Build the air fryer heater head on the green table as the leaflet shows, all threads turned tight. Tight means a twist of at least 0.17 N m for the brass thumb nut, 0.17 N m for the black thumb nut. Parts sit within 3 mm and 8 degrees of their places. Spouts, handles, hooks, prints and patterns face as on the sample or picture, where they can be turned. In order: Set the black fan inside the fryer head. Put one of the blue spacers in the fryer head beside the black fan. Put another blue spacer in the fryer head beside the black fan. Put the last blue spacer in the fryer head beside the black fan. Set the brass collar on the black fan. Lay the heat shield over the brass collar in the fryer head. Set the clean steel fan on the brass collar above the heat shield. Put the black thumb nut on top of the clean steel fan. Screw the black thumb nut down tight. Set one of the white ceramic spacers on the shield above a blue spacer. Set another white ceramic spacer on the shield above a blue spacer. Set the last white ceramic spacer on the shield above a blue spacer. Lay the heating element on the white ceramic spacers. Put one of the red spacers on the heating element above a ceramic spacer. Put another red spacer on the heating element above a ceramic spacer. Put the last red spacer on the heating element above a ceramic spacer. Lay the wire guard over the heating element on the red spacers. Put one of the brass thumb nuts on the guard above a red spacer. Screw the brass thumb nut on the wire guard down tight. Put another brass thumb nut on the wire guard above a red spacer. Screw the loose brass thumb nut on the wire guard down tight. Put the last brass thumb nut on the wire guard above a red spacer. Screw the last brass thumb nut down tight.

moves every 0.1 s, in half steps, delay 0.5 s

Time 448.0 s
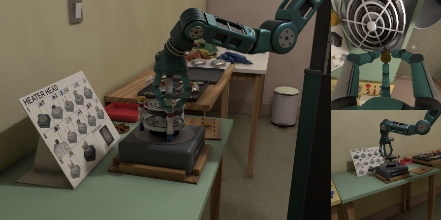C518 R505583510500600500586500449032t500476652i521512652m479512652e581536523

R502500500
Rt500504500i497498500m504498500
R502500502500504498500
R500500502500506498500
R500500500500506500500t500504500i496498500m504498500
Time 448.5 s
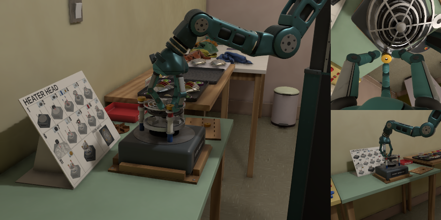C518 R505582510500600500600500508032t500476652i521512652m479512652e585539528

R500502500502506500500m504498500
R502500500502508500500t500499500i497498500m504498500
R502500500500528500500t500501499i498499499m502499499
R502502500500570500500t500505498i494496497m507496497
R500502500500600500500t500510496i490494494m510494494
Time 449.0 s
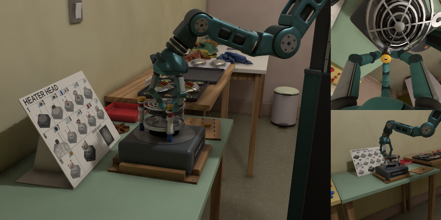C518 R505582510500600499600500506026t500479652i519511652m482510652e585539528

R500500500500612500500t500511496i489494495m511493494
R500500500500614500500i490494495
R502500500502616500500t500509496
R502500500502616500500i490494495
R502500500500614498500
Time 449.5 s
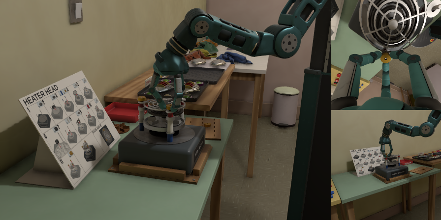C518 R505583510500600500598500480022t500479652i517510652m484509652e584538526

R500498500500610498500
R500500498500602500500
R500500498500590500500
R502498500500558500500
hold
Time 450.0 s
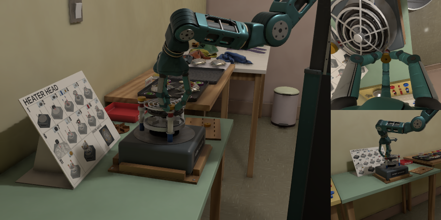C518 R505583510500600500533500405020t500481652i516509652m484509652e572527518

hold
hold
R502498500500500500500
Rt500507497i492494496m508494496
R500500498500498500500t500503499i497498499m503498499
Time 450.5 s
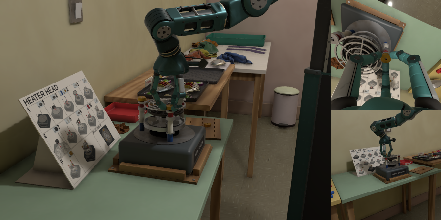C518 R505583510500600500453500412020t500481652i516509652m485509652e557508516

R502500498500494500500t500499500i501500500m499500500
R502498500500486500500t500499500
R502500500500472500500t500498500i502501500m499501500
R500500498500442500500t500498500i502501500m498501500
R500502498500410500500t500497500i503502500
